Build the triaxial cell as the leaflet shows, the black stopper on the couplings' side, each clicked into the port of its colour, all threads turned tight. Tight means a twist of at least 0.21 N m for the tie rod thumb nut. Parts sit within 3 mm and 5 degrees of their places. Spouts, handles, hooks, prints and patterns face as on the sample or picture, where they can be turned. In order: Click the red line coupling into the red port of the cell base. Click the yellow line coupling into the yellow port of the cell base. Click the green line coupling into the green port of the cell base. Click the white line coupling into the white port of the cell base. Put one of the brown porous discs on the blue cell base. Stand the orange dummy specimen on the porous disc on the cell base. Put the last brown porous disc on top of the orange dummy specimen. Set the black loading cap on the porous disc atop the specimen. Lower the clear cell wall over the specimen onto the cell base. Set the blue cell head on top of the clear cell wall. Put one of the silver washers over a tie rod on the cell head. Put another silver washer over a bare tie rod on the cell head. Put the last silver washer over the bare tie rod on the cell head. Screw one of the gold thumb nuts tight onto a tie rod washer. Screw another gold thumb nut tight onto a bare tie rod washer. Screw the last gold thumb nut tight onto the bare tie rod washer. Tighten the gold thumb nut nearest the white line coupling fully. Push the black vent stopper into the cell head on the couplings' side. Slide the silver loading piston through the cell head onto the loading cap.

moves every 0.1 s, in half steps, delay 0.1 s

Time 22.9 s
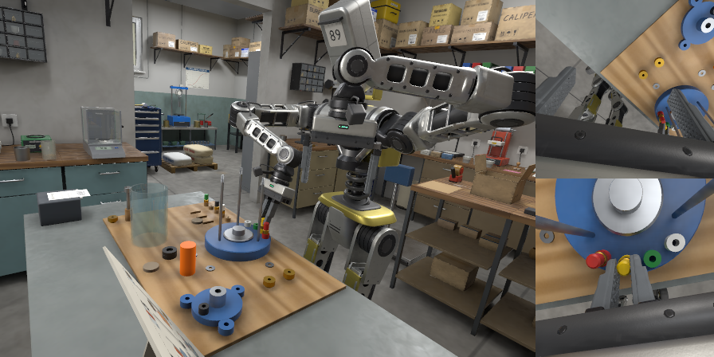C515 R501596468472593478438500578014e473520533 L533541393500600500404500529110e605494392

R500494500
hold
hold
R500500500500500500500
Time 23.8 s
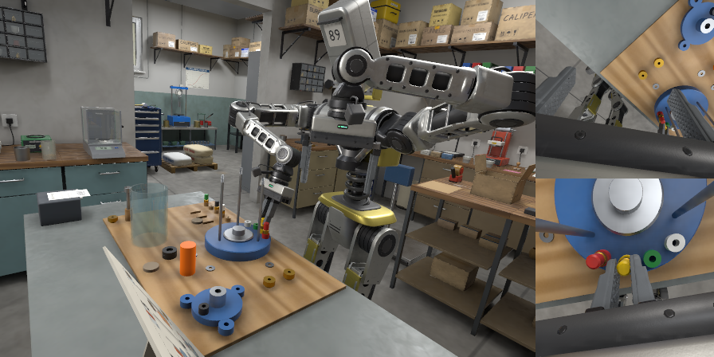C515 R501596468473594478437500578025e473520533 L533541393500600500404500529110e605494392

R500498500
R500488500
R501474502
R497456506
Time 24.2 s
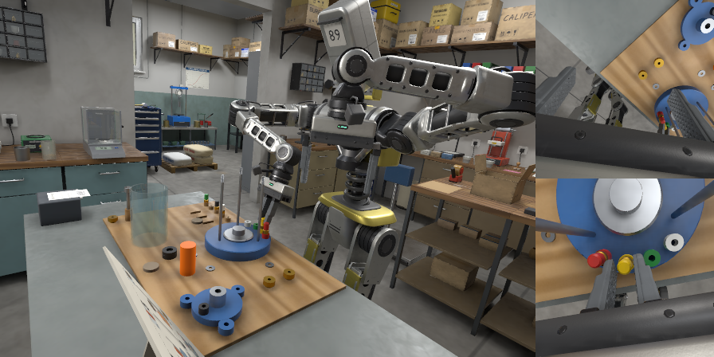C515 R501593468473594478437500578021e472518533 L533541393500600500404500529110e605494392

R489446513502502499500
R473456529
R454478549500504500505
R440496569500506500500
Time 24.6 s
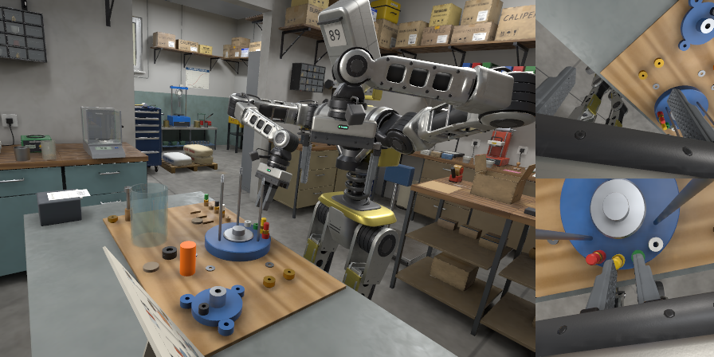C515 R495584474473594479439500579026e470512542 L533541393500600500404500529110e605494392

R430504579500506500500
R428508583500506500500
R428508583500506500500
R428508583500506500500
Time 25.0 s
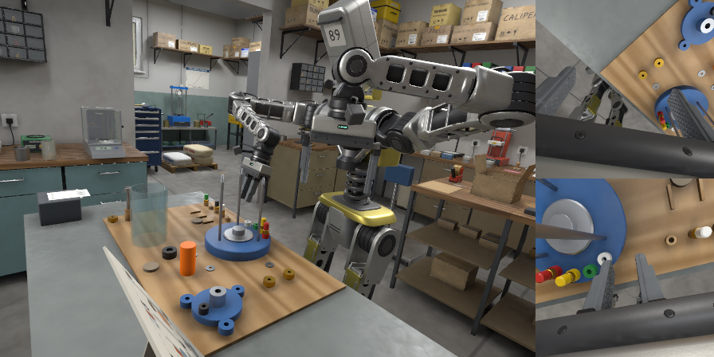C515 R480585492472594480442500582026e468512566 L533541393500600500404500529110e605494392

R428508583500508500500
R428508583501508502500
R428508583501506502500e531500590
R426508584500506500500e536498583
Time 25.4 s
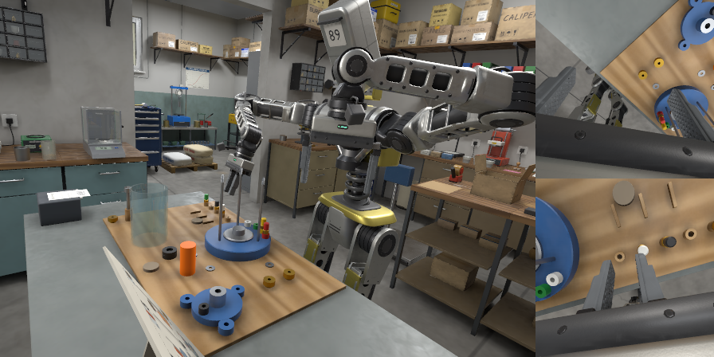C515 R464587510471594481447500584026e473513588 L533541393500600500404500529110e605494392

R426508584500506500500
R427508581500506500500
R432508578503506501500
R445514564503506501500
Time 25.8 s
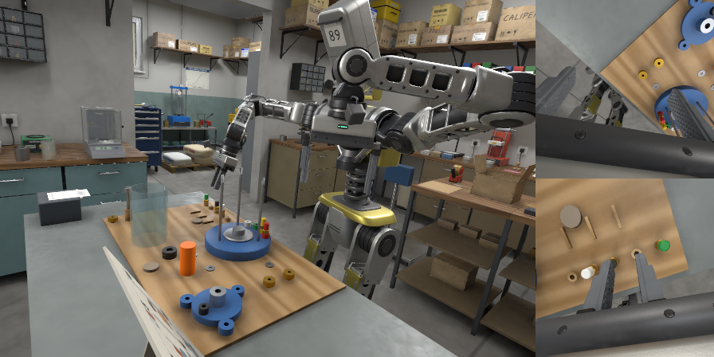C515 R449589528471594483450500587026e481514604 L533541393500600500404500529110e605494392

R458522547500504500500
R476526527
R490526510
R498520501
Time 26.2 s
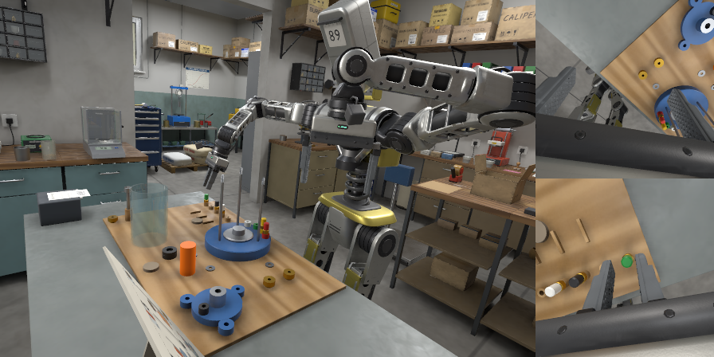C515 R443594535470594483452500588026e484516606 L533541393500600500404500529110e605494392

hold
hold
hold
R500508500
R500518500
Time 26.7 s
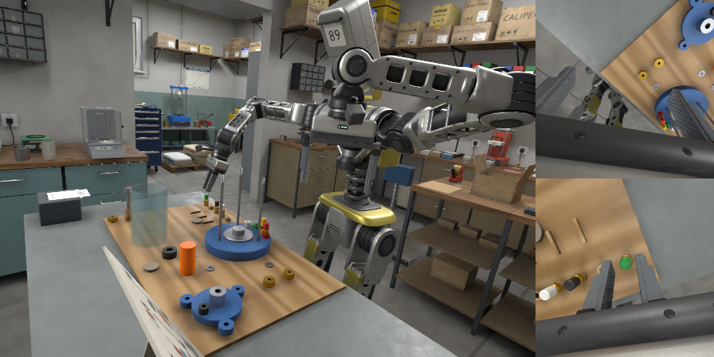C515 R443595535470594483452500588026e483516606 L533541393500600500404500529110e605494392

R500530500
R502536499
R502530499
R499518498
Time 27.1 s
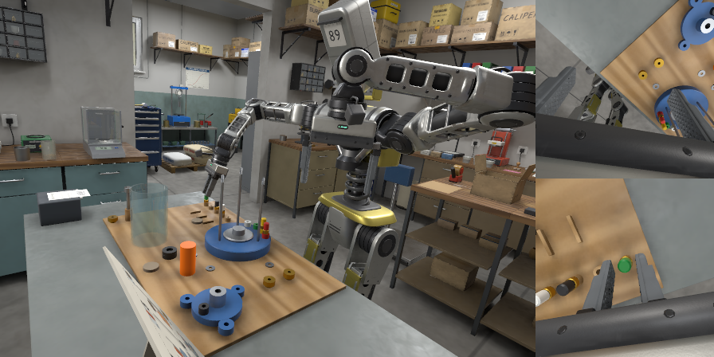C515 R443602534470594484452500588026e482518604 L533541393500600500404500529110e605494392

R500508500
hold
R500500500500502500500
R500500500500502500474
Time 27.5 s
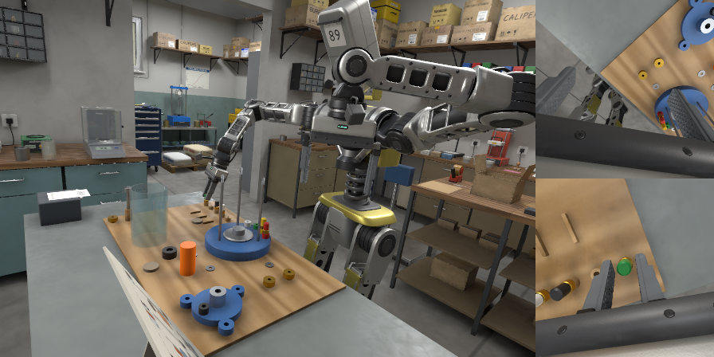C515 R443603534470594484452500588026e482519604 L533541393500600500404500529110e605494392

hold
R500500500
hold
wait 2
R500488500
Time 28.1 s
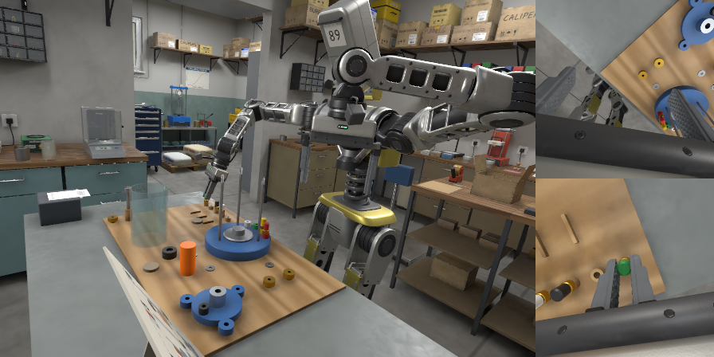C515 R443603534470594484452500588015e481519604 L533541393500600500404500529110e605494392

R502474499
R504456495e507482508 Le500500500
R508446491500498500500e506478506
R521452476
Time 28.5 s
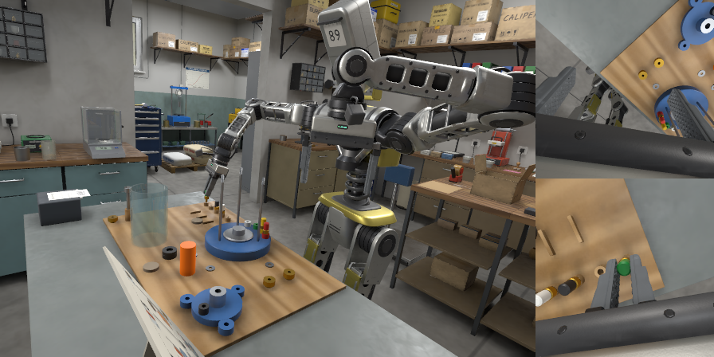C515 R444596534470594483452500588015e483516605 L533541393500600500404500529110e605494392

R534468462500496500500
R545476446
R554480437500494500500
R561490430500494500500
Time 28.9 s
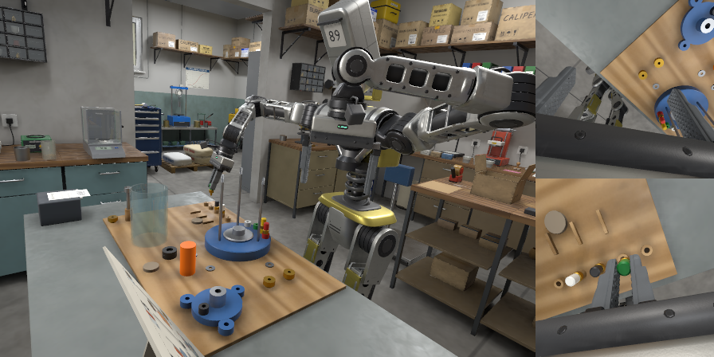C515 R452589525470594483450500587015e479514600 L533541393500600500404500529110e605494393

R564498426500494500500
R568500422500494500500e462494422
R572498417499492498500e465492412
R574496416500492500500
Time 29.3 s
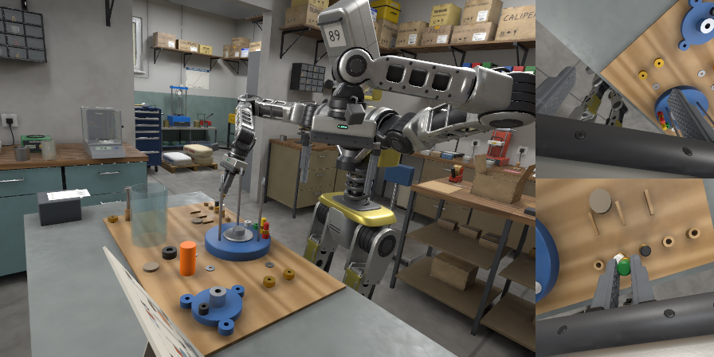C515 R466588508471594482446500584015e471513583 L533540393500600500404500529110e605494392

R575494418500492500500
R574492416499492498500
R574494416499492498500
R570494421500494500500
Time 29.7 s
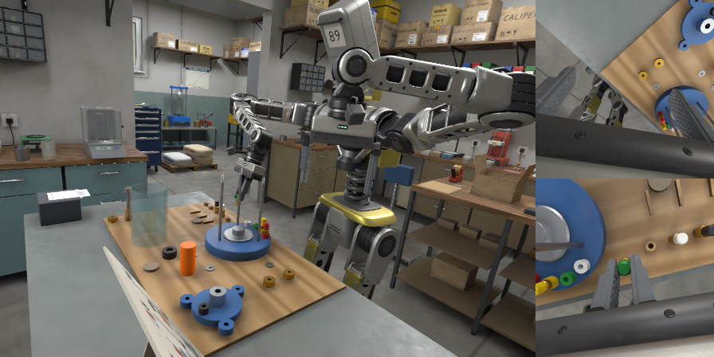C515 R482587490472594480441500581015e468513560 L533541393500600500404500529110e605494393

R563496429500494500500
R549506444
R534516462499496498500
R517524481
